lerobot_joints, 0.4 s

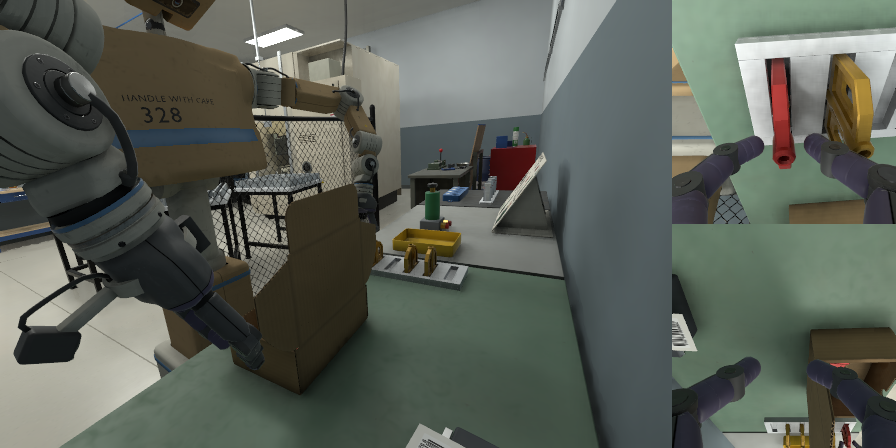R joints 91 21 -120 46 -52 42 -53, 521 -233 191, 0 42 -91, -100 0 0, 34, tips 0 -26 146, 0 25 147. L joints 79 73 -125 107 -34 0 -58, 267 371 76, 6 -34 -94, 100 8 3, 30, tips 0 23 146, 0 -23 146. Torso joints 678. Base. Camera 766 -368 377, -60 76 -26, 79 60 -8
{"right_j1.pos": 90.6, "right_j2.pos": 21.3, "right_j3.pos": -120.0, "right_j4.pos": 45.8, "right_j5.pos": -51.9, "right_j6.pos": 41.8, "right_j7.pos": -53.1, "right_grip.pos": 27, "right_thumb_x.pos": 0.0, "right_thumb_y.pos": -25.9, "right_thumb_z.pos": 146.1, "right_index_x.pos": 0.0, "right_index_y.pos": 25.1, "right_index_z.pos": 146.7, "left_j1.pos": 78.8, "left_j2.pos": 72.7, "left_j3.pos": -124.6, "left_j4.pos": 107.4, "left_j5.pos": -34.0, "left_j6.pos": 0.0, "left_j7.pos": -58.0, "left_grip.pos": 24, "left_thumb_x.pos": 0.0, "left_thumb_y.pos": 23.3, "left_thumb_z.pos": 145.7, "left_index_x.pos": 0.0, "left_index_y.pos": -22.9, "left_index_z.pos": 146.5, "t1.pos": 677.6, "forward.pos": 0.0, "left.pos": 0.0, "turn_left.pos": 0.0}

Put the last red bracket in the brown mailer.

{"right_j1.pos": 90.5, "right_j2.pos": 21.3, "right_j3.pos": -120.0, "right_j4.pos": 45.8, "right_j5.pos": -51.9, "right_j6.pos": 41.8, "right_j7.pos": -53.1, "right_grip.pos": 28, "right_thumb_x.pos": 0.0, "right_thumb_y.pos": -25.8, "right_thumb_z.pos": 146.0, "right_index_x.pos": 0.0, "right_index_y.pos": 25.5, "right_index_z.pos": 146.1, "left_j1.pos": 78.7, "left_j2.pos": 72.6, "left_j3.pos": -124.6, "left_j4.pos": 107.3, "left_j5.pos": -33.9, "left_j6.pos": 0.0, "left_j7.pos": -58.1, "left_grip.pos": 12, "left_thumb_x.pos": 0.0, "left_thumb_y.pos": 16.0, "left_thumb_z.pos": 145.7, "left_index_x.pos": 0.0, "left_index_y.pos": -14.3, "left_index_z.pos": 146.5, "t1.pos": 677.6, "forward.pos": 0.0, "left.pos": 0.1, "turn_left.pos": 0.0}
